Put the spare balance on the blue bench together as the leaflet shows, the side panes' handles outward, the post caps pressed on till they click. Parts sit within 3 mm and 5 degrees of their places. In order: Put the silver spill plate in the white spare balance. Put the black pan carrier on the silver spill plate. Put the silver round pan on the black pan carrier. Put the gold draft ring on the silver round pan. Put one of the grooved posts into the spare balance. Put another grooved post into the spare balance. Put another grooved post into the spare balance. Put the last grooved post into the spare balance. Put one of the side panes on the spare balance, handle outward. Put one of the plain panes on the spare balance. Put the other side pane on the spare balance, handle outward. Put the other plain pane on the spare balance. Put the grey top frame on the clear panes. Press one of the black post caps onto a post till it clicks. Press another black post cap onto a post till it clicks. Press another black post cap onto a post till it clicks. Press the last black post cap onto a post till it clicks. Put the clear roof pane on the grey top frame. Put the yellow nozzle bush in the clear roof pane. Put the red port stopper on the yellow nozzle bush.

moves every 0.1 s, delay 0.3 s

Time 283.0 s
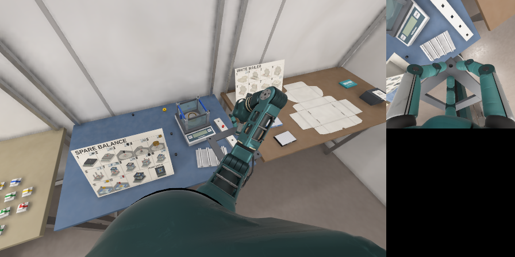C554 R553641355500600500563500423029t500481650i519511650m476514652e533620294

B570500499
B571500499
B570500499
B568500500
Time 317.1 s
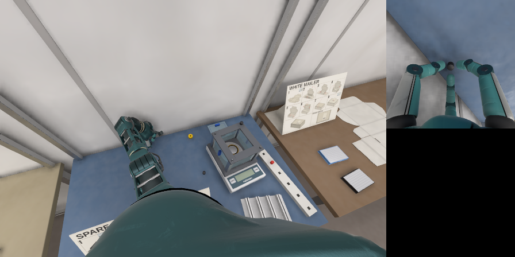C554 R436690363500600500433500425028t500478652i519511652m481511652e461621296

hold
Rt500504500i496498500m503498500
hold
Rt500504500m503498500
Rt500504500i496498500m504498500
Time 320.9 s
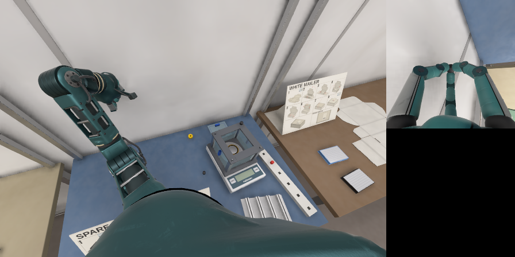C554 R421604358475589539434514426010t500488651i511506651m487507652e448609297

hold
hold
B495500500
B486500500
B476500500
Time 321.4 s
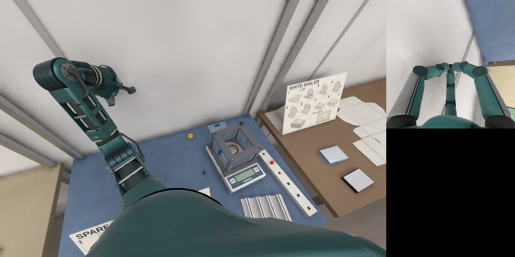C554 R421598360473587542435515426010t500488651i511506651m487507652e448607298

B467500499
B458500499
R501498497501500500500 B450500499
Rm519488487 B444500500
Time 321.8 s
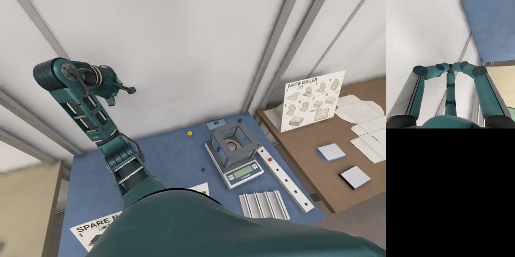C554 R421598360473587541435515426010t500488651i511506651m487507652e447607298

B439500499
B434500499
B431500499
B430500500
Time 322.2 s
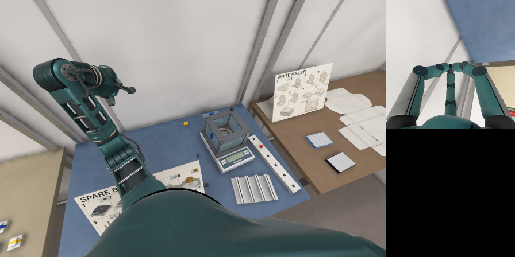C554 R421598360473587542435516426010t500488651i511506651m487507652e447607300

B430500500
B431500499
B435500499
Rm519488487 B439500499
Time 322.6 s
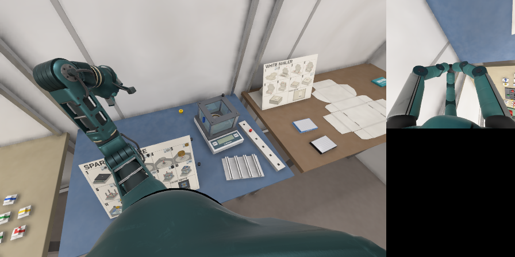C554 R421598360473587542435516426010t500488651i511506651m487507652e446607302

Rm519488487 B445500500
Ri483491490m519488487 B452500500
Rm519488487 B460500500
Rm519487487 B468500500
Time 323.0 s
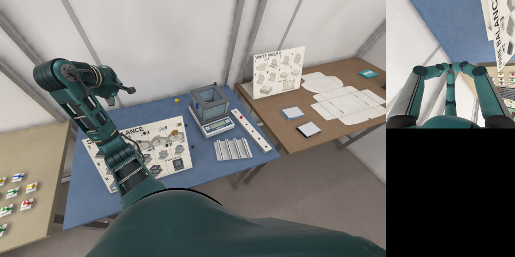C554 R421598360473587542435516426010t500488651i511506651m487507652e446608301

Rm519487487 B477500500
Rm519487487 B487500500
Rm519487487 B498500497
Rm519487487 B510500488
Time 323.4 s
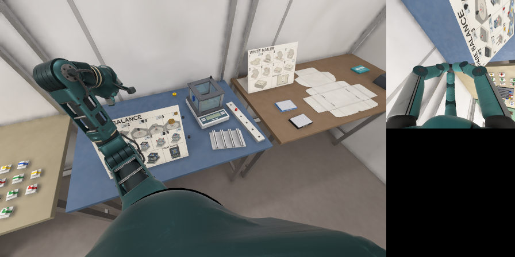C554 R421598360473586542435516426010t500488651i511506651m487507652e447608300

Rm519487487 B521500473
R501502505m519487487 B530499458
Rm519487487 B539498445
Ri483491490m519487487 B547497436
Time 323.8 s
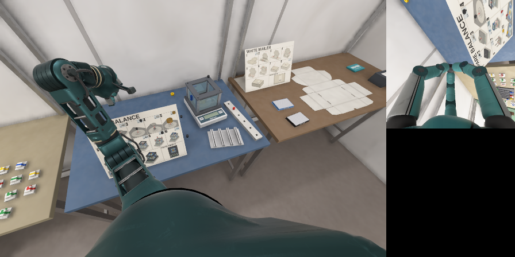C554 R421597360473586543435516426010t500488651i511506651m487507652e447608298

Ri483491490m519487487 B551497431
R501501503i483491490m519487487 B553497428
Ri483491490m519487487 B553497427
Ri483491490m519487487 B551497429
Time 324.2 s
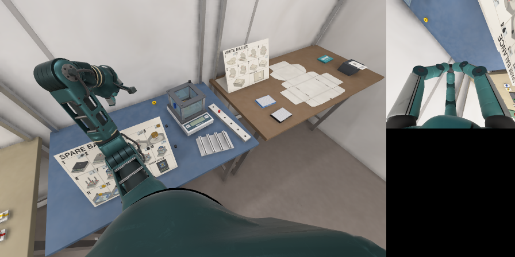C554 R422598360473587542435516426010t500488651i511506651m487507652e448608299

Ri483491490m519487487 B546497436
Ri483491490m519487487 B539498447
R501498497i483491490m519487487 B530499460
Rt499513493i483491490m519487487 B520499474
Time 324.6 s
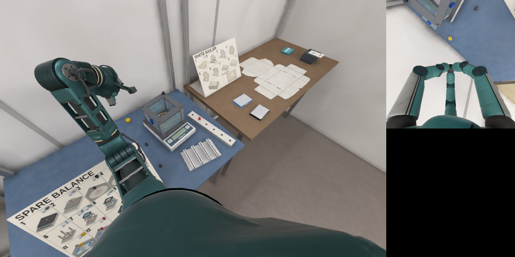C554 R422598360473587542435516426010t500488651i511506651m487507652e447607294

Rt499513493i483491490m519487487 B509499487
R499498495t499513493i483491490m519487487
Rt499513493i483491490m519487487
Rt499513493i483491490m519487487
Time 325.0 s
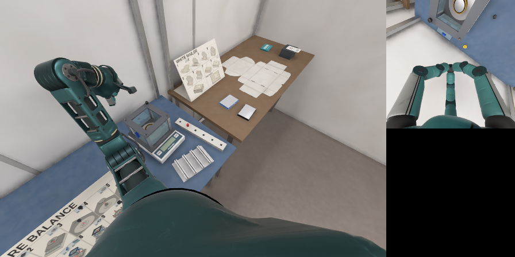C554 R422598360473587542435515426010t500488651i511506651m487507652e448607297

Rt499513493i483491490m519487487
Rt499513493i483491490m519487487
Rt499513493i483491490m519487487
Rt499513493i483491490m519487487
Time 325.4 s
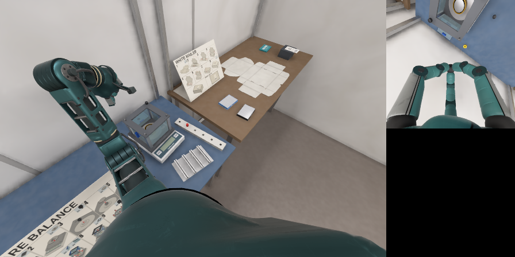C554 R421598360473587542435516426010t500488651i511506651m487507652e447608299

Rt499513493i483491490m519487487
Rt499513493i483491490m519487487
Rt499513493i483491490m519487487
R505504504498501499500t499513493i483491490m519487487 B500500500
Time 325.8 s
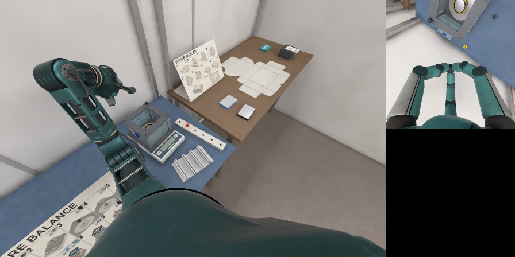C554 R421598360473587542435516426010t500488651i511506651m487507652e448607298

R516513509496502498500t499513493i483492490m519487487
R527520513493503498500t499513493i483492490m519487486
R534526516491504497500t499513493i483492490m519486486
R538528518490505496500t499513493i483492490m519487487
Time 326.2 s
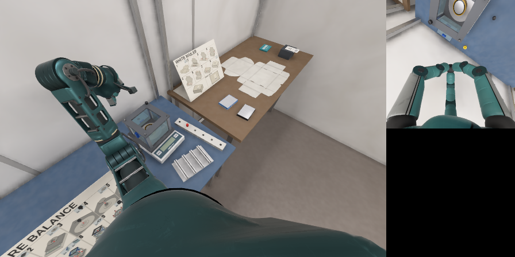C554 R423599361474588541434515426010t500488651i511506651m487507652e448607298

R538528518489505496500t499513493i483492490m518487487
R538527517489506495500t499513493i483492490m518487487
R538528516489506495500t499513493i483492490m519487487
R538528516489506495500t499513493i483492490m519486487
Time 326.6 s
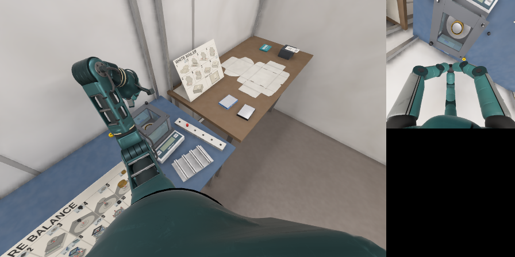C554 R435609367480593532431510429010t500487651i511506651m488507651e456610303

R537529517489505494500t499513493i483492490m519486487
R535530517490505494500t499513493i483492490m519486487
R533533516490504494500t499513493i483492490m519486487
R526533513492503495500t499513493i483492490m519486487
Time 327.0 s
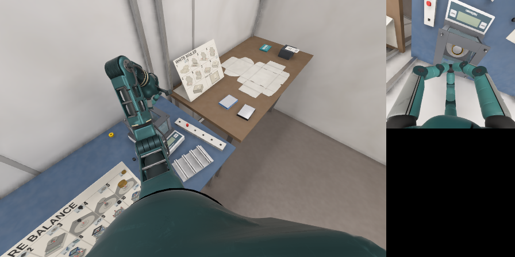C554 R454623374490598515425502434010t500487651i511506651m488507651e466610308

R515530508495502496500t499513493i483492490m518486487
R506522503t499513493i483492490m519486487
Rt499513493i483492490m519486487
R500502499t499513493i483492490m519486487
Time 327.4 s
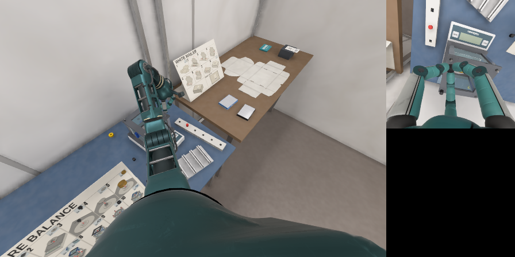C554 R467637380498600501421499438010t500487651i511506651m488507651e472608312

Rt499513493i483492490m518486487
R500500500t499513493i483492490m518486487
Rt499513493i483492490m519486487
Rt499513493i483492490m519486487
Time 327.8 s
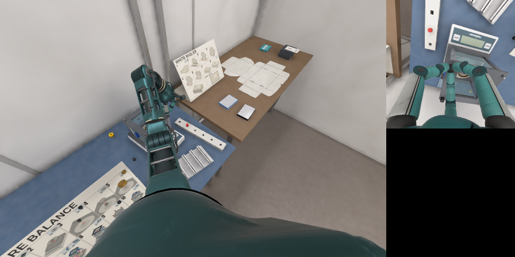C554 R468641381500600501421500439010t500487651i511506651m488507651e473609312

Rt499513493i483492490m519486486
Rt499513493i483492490m518486487
R498502500t499513493i483492490m518486487
R493506499500499500500t499513493i483492490m519486486
R491508498499498500500t499513493i483492490m519486486
R494505499t499513493i483492490m518486487
R498503500t499513493i483492490m518486487
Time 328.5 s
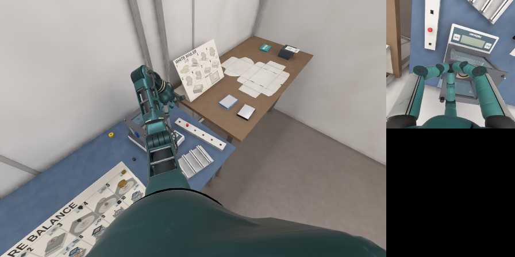C554 R467641381500600501421500438010t500487651i511506651m488507651e473609312

R500504500t499513493i483492490m518486487
R500504500t499513493i483492490m518486486
R500502500t499513493i483492490m518486486
Rt499513493i483492490m518486487
